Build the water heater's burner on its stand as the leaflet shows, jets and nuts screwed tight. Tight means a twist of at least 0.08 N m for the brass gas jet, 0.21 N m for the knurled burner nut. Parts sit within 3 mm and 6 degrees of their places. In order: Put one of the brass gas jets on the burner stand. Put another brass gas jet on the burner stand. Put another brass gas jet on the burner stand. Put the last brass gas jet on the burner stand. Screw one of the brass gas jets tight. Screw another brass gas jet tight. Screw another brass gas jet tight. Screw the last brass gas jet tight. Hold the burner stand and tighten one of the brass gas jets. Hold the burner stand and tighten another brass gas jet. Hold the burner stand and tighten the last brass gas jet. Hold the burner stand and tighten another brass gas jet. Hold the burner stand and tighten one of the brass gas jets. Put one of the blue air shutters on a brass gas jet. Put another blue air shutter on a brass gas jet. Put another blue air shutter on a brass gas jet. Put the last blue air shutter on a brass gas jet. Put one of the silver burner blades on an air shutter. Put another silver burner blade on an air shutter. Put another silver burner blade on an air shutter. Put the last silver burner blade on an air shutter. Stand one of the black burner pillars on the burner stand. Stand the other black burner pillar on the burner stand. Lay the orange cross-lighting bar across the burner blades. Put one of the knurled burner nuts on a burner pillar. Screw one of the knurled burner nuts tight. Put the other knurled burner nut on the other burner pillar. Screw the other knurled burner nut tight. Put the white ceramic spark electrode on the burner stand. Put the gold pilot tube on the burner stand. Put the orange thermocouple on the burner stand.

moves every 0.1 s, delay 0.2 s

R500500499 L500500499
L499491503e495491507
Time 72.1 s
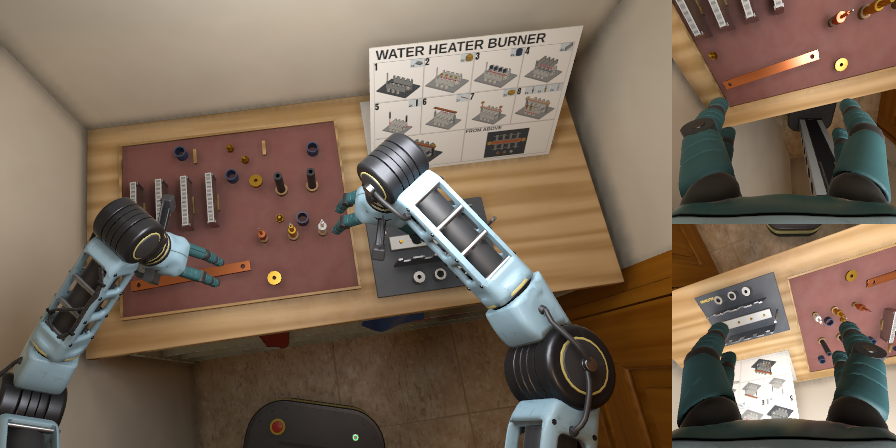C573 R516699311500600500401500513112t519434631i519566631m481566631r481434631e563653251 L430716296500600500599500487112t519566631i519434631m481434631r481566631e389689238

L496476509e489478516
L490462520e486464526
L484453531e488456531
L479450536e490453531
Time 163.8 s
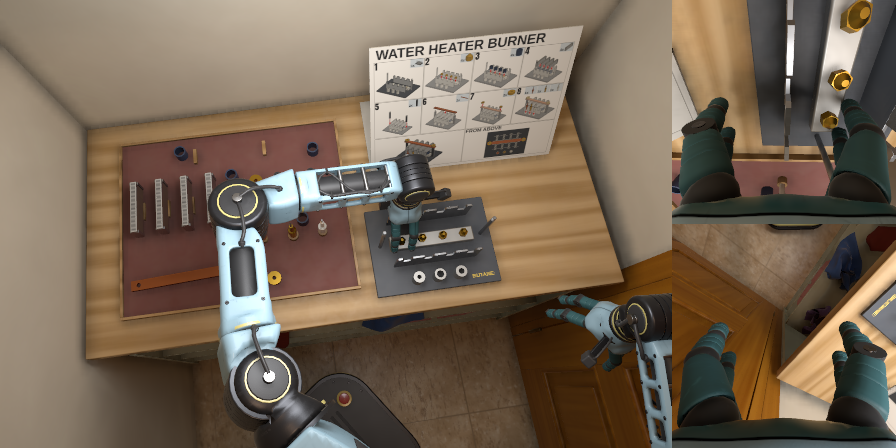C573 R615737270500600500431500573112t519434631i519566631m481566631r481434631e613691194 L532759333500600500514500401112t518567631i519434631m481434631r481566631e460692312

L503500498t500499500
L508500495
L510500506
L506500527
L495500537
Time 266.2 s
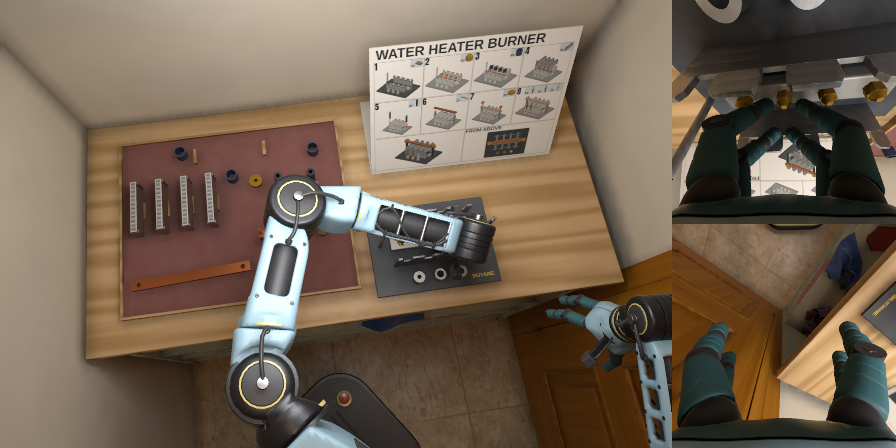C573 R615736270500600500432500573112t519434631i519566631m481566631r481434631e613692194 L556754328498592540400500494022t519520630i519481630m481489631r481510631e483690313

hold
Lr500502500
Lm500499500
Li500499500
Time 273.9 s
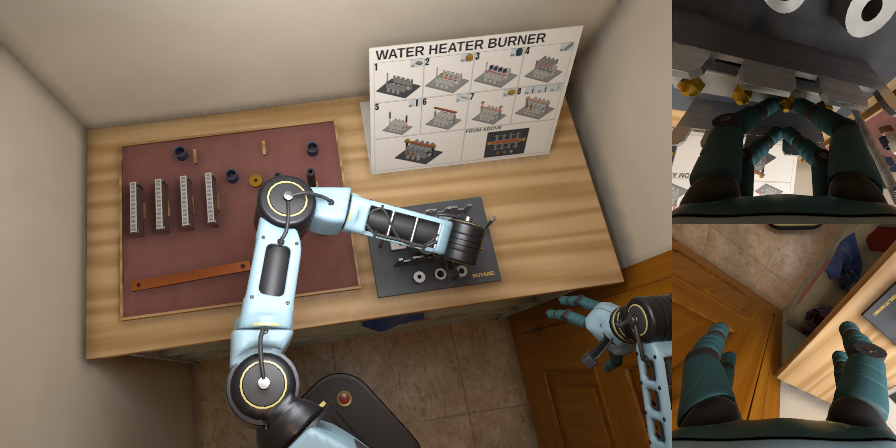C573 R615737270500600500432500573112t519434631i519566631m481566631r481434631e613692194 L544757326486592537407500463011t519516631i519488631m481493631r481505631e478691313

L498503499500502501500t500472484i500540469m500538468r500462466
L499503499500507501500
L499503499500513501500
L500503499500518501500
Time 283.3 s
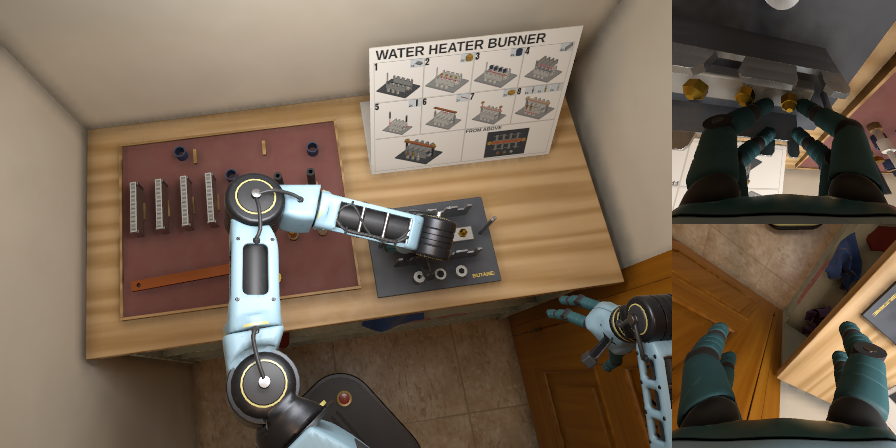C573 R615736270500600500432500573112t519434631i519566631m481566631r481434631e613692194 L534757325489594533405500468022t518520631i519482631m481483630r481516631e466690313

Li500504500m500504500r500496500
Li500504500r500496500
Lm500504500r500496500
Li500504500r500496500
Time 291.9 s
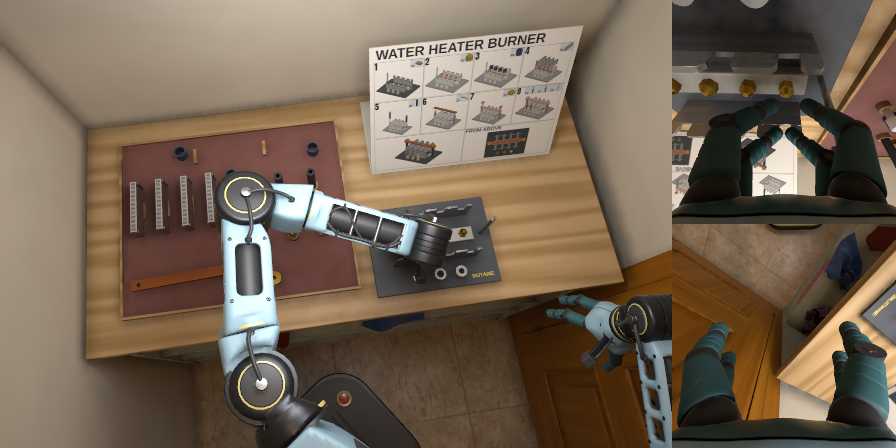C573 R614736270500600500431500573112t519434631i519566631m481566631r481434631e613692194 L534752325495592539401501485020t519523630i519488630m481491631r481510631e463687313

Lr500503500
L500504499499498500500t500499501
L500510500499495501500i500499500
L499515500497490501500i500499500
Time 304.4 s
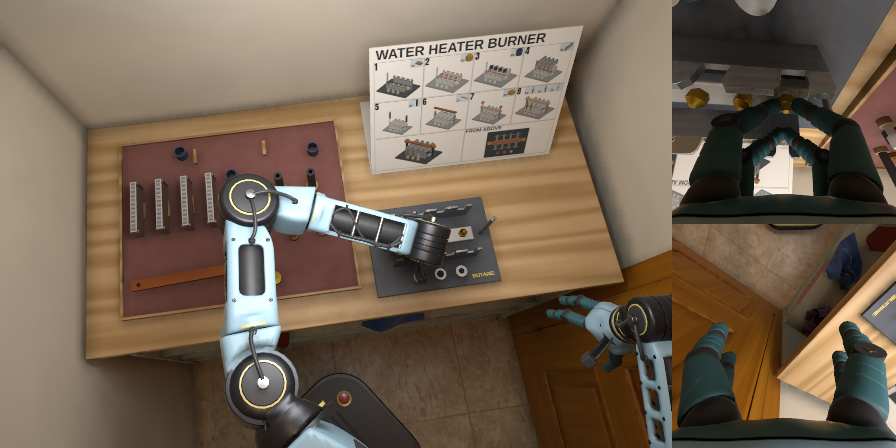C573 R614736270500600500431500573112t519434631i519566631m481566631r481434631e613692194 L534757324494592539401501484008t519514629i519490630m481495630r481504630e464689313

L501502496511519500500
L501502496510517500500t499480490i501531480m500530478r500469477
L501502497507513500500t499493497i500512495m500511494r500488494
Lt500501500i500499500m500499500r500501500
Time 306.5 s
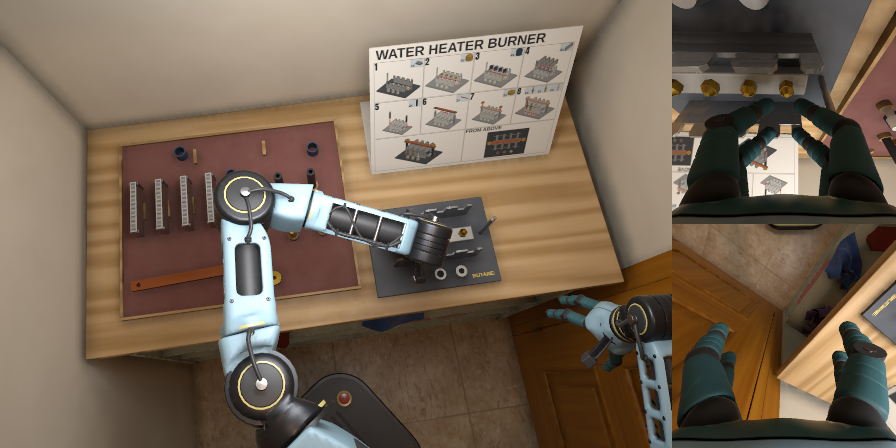C573 R615736270500600500432500573112t519434631i519566631m481566631r481434631e613692194 L534752324495592538401501486019t518518631i519483631m481483631r481517631e463687313

L530500503
L524507502502498501500
L513514500501493500500
L504517499501487500500
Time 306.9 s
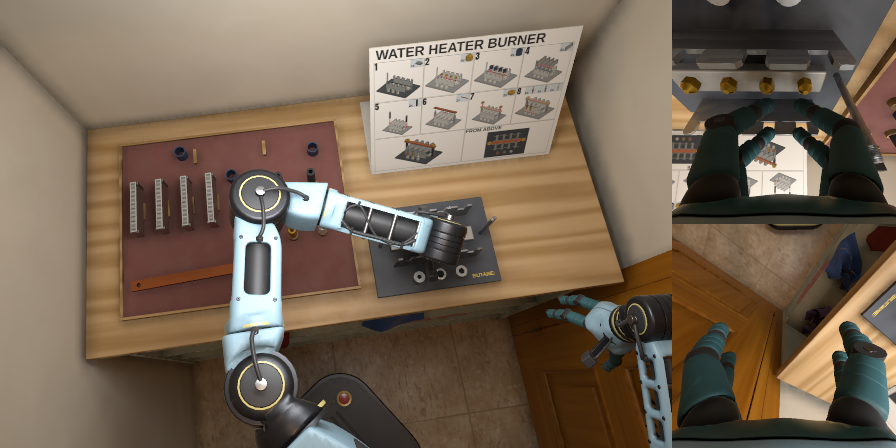C573 R615736270500600500432500573112t519434631i519566631m481566631r481434631e613692194 L541751326494592539401500486019t518518631i519482631m481482631r481518631e470687314

L499517499501480499500
L498514499501480500500
L499510499
L499506499500494500500t500495500i500505500m500505500r500496500
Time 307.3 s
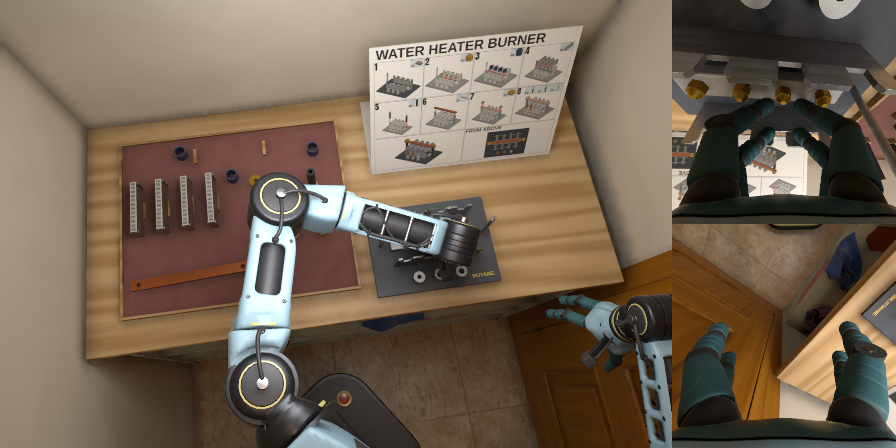C573 R615736270500600500431500573112t519434631i519566631m481566631r481434631e613692194 L544755326489591539403499474019t518518631i519482631m481482631r481518631e476690313

hold
L498504499t500495500i500505500m500505500r500496500
Lt501500500i500505500m500505500r500496500
Lt500501500i500501500m500505500r500496501
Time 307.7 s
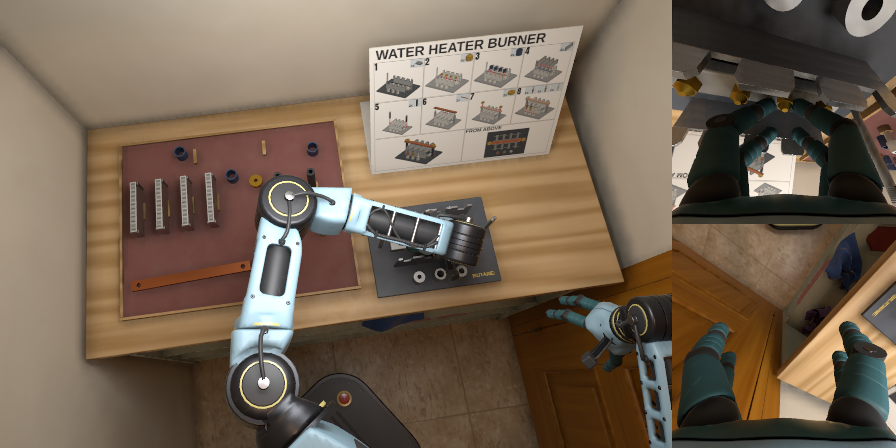C573 R614736270500600500432500573112t519434631i519566631m481566631r481434631e613692194 L544757326485591538407500463014t518515631i519485631m481486631r481515631e478691313

Lm500505500r500496500
Lm500505500r500495500
Lm500505500r500495500
Lr500495500
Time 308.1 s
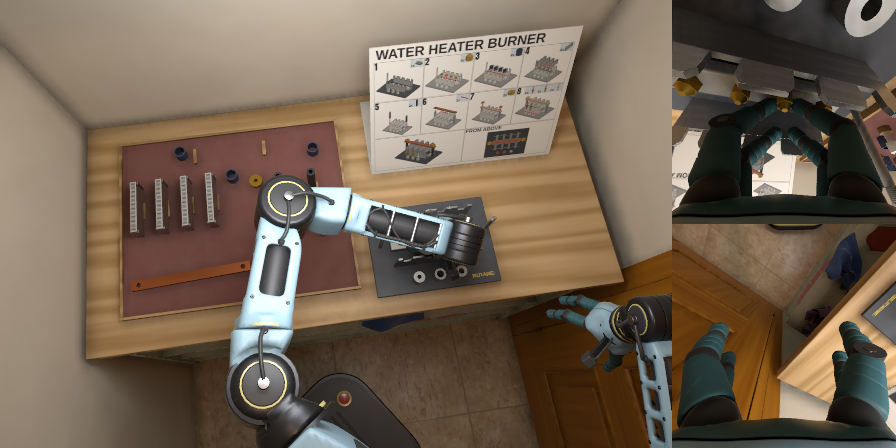C573 R615736270500600500431500573112t519434631i519566631m481566631r481434631e613692194 L544757326485591538407500463014t518515631i519485631m481492631r481511631e478691313

Lt500499499i500502499m500501499r500499499
Lt500487495i500519492m500517490r500483491
Lt500477488i500534480m500532477r500469478
Lt501471483i500541470m500539467r500461468
Lr500462468
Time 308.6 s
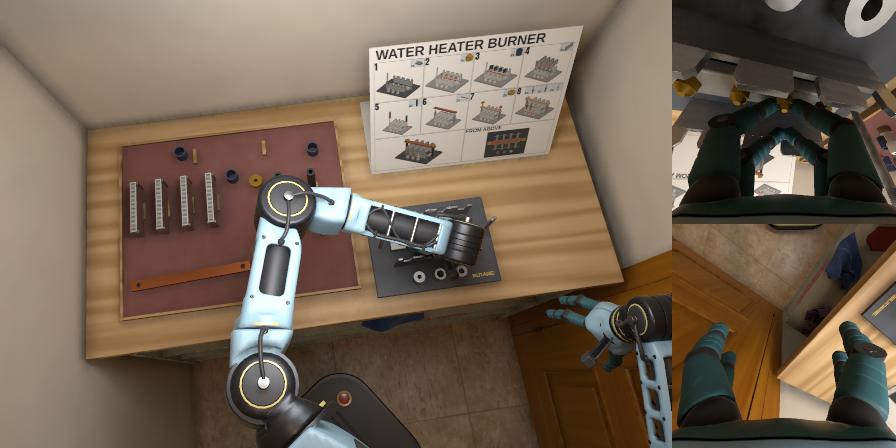C573 R615736270500600500431500573112t519434631i519566631m481566631r481434631e613692194 L544757326485591538407500463009t518513630i519488630m481496630r481506630e478691313

L499503499500503501500m500537468
L500503499500507501500
L500503499500512501500
L500503499500516500500
L501503499500518500500e491496501
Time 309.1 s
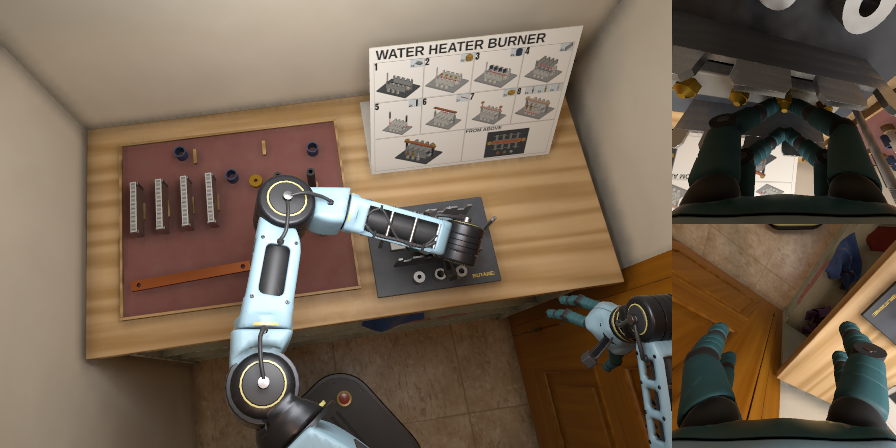C573 R615736270500600500431500573112t519434631i519566631m481566631r481434631e613692194 L544757326487591539405500468008t519512630i519488630m481497630r481506630e477691313

L501503499500519500500
L501503499500519501500
L501503499500519501500
L501503499500519501500
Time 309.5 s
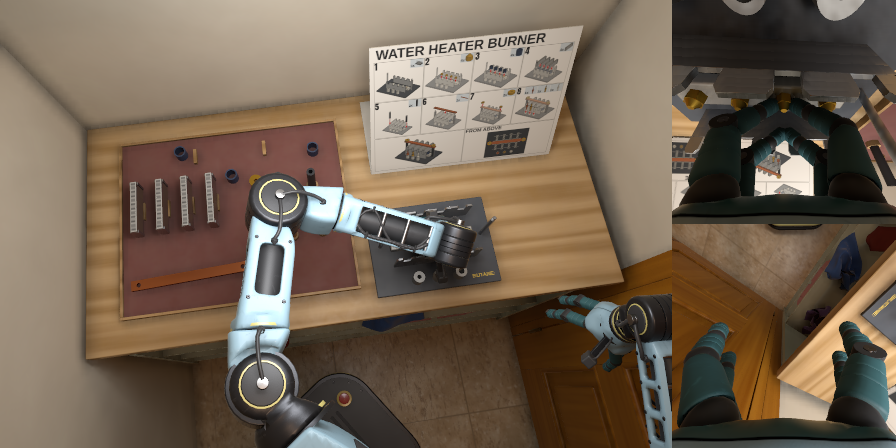C573 R614736270500600500431500573112t519434631i519566631m481566631r481434631e613692194 L545757326495591541401500487008t520512629i519488630m481497630r481506630e474690314

L501503498500518500500
L501503498500515500500t499486494i500523489m500521487r500478487
Lt499500500i500501500m500499500r500499500
Lt499502500i500498500m500498500r500502500
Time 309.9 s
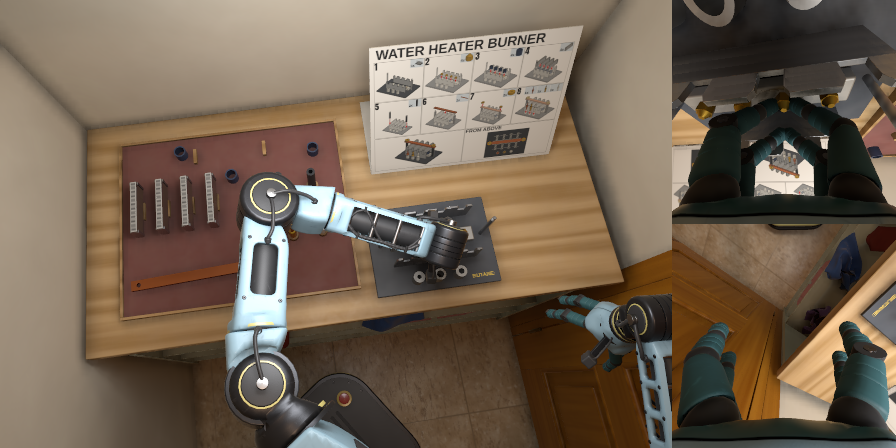C573 R614736270500600500431500573112t519434631i519566631m481566631r481434631e613692194 L545757326502591541400500506008t520512629i519487630m481496630r481506630e471689314

Lt500504500i500496500m500497500r500504500
Lt500503500m500498500
hold
Li500496501m500499500
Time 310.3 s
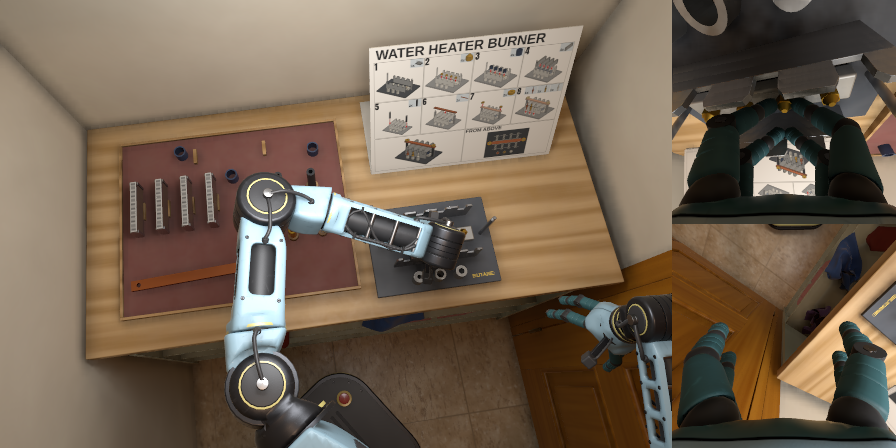C573 R615736270500600500432500573112t519434631i519566631m481566631r481434631e613692194 L546757326504591541400500510013t520515629i519485630m481493630r481510630e470689314

Lt500502501r500501500
L498500499500496500500t500503501i500495501
L498495500500488500500
L497488500500482500500
L498482499500480500500t500501500i500499500m500495500r500504500
L498483498501485500500t499499500i500502500m500491500r500506500
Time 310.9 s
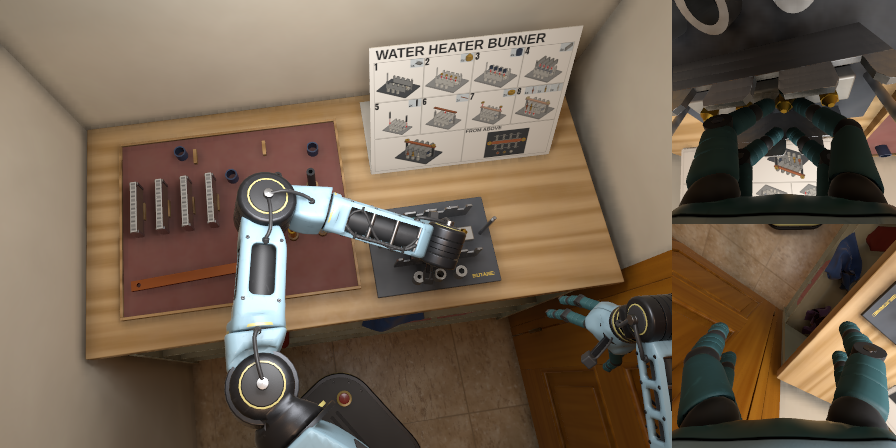C573 R615737270500600500432500573112t519434631i519566631m481566631r481434631e613692194 L545757326501591540400500503020t520518630i519481630m481492630r481511630e471689314

L499489499501491500500t499499500i500502500
L499496499t499500501m500494501r500504501
Li500500501
hold
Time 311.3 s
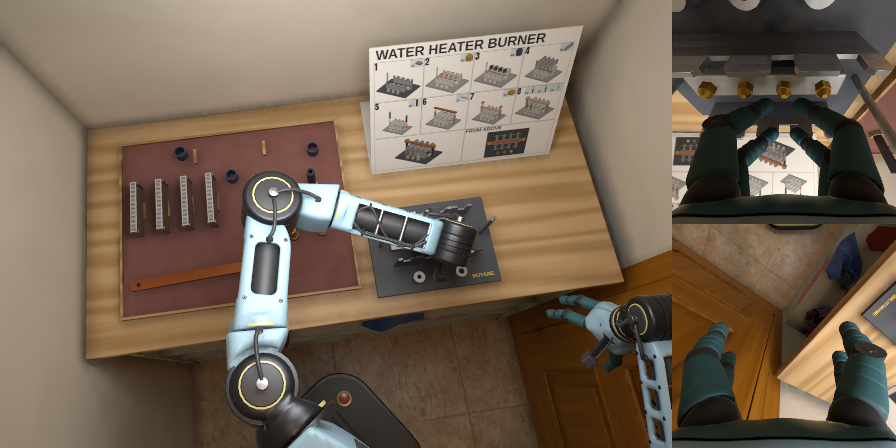C573 R615736270500600500432500573112t519434631i519566631m481566631r481434631e613692194 L545752326495591541401500487019t519517630i519482630m481485630r481516631e473688314

Lm500499500r500501500
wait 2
L513495501e514496500
L529490503e528495499
L545491505499500500500e545497496
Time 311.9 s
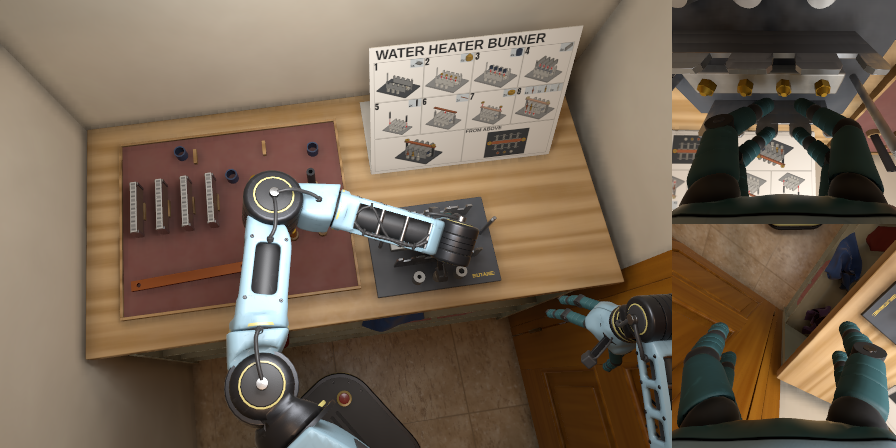C573 R614736270500600500432500573112t519434631i519566631m481566631r481434631e613692194 L545751326494591541401500486020t519518631i519482631m481482631r481518631e474688314

L553497506e551501492
L548505505e548505490
L538510503501499499500e537505490
L523515501504495499500
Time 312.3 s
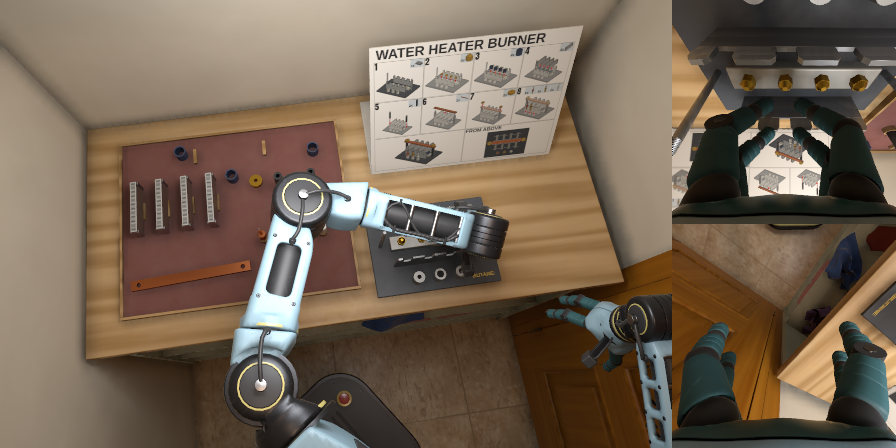C573 R615736270500600500432500573112t519434631i519566631m481566631r481434631e613692194 L561750328493592539401499486020t519518631i519482631m481482631r481518631e489688312

L511517499507490500500
L502518497511483502500
L499515496513479503500
L499511496510483502500
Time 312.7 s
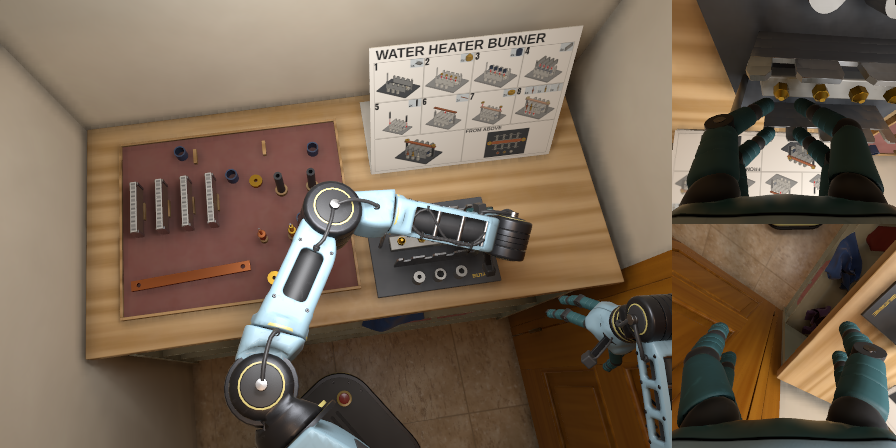C573 R615736270500600500432500573112t519434631i519566631m481566631r481434631e613692194 L566754329489589544403499477020t519518631i519482631m481482631r481518631e498690309

L499507498506490501500t500495500i500505500m500505500r500495500
L500506500i500501500
Lt500495500m500505500r500495500
Lt500495500m500505500r500495500
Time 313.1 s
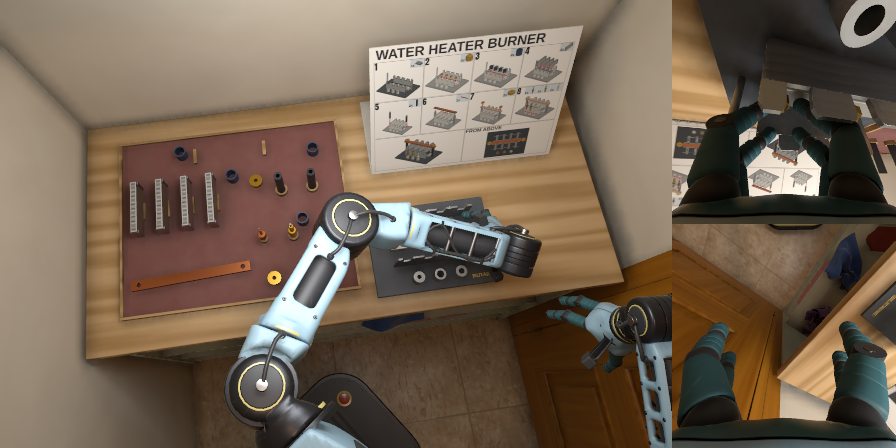C573 R615736270500600500431500573112t519434631i519566631m481566631r481434631e613692194 L566756328481585549407501463014t519514631i519484632m481486631r481515631e503692307

Lm500505500r500495500
Lt500501500m500505500r500495500
Lm500505500r500495500
Lt500501500m500505500r500495500
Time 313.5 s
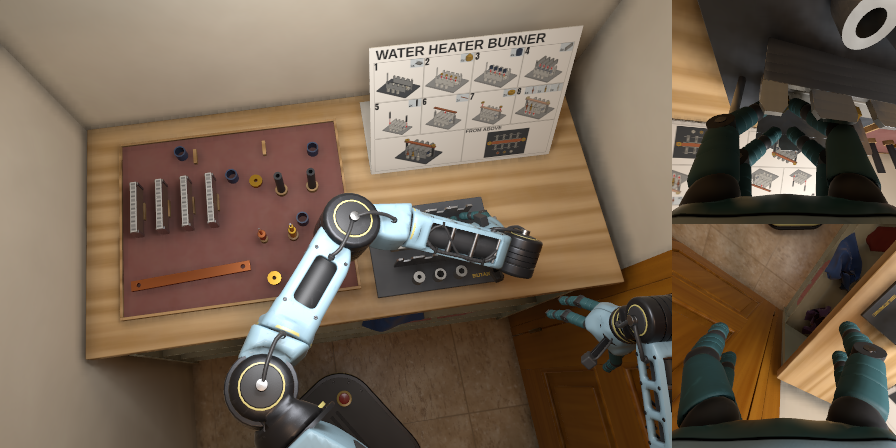C573 R614736270500600500431500573112t519434631i519566631m481566631r481434631e613692194 L566756328480585549407500462012t518512631i519483631m481490631r481510631e503692307

Lt500488495i500516493m500515492r500485492
Lt500477488i500532482m500529479r500471479
Lt500470482i500542470m500538467r500462467
L498504502497504500500t500472482
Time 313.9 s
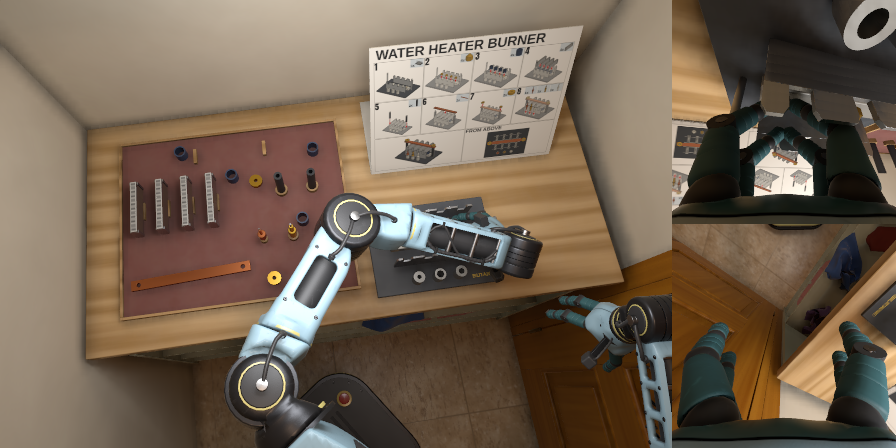C573 R615736270500600500431500573112t519434631i519566631m481566631r481434631e613692194 L566757328480585549407500463009t518511630i519486630m481495630r481505630e503692306

L498504503495510499500m500536469
L499504504492515498500
L499504504490517498500t499473484i500540471
L499504505489518498500
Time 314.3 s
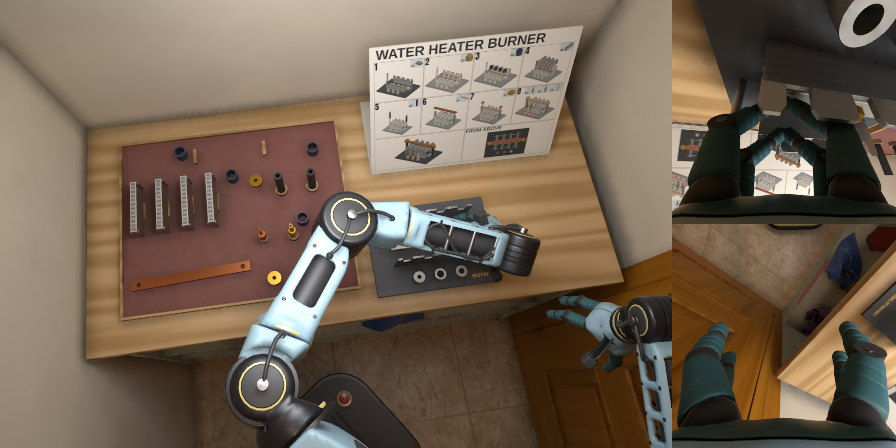C573 R615736270500600500432500573112t519434631i519566631m481566631r481434631e613692194 L566757328484586548405500468007t519510629i519486630m481496630r481505630e502692307

L499504506488519498500
L499504507489519499500i500538473
L500504507490519499500
L500504507492518500500
